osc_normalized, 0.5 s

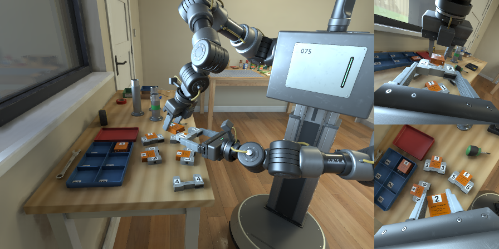R 540 -353 121, 0 -47 -88, -100 1 0, 45. L 542 -246 114, 0 -100 -6, -100 0 0, 89. Camera 1023 125 445, -69 -58 -43, -65 76 3

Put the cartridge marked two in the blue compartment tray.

[0.001, -0.013, -0.001, 0.000, 0.000, 0.000, 0.37, 0.000, 0.000, 0.000, 0.000, 0.000, 0.000, -0.44]
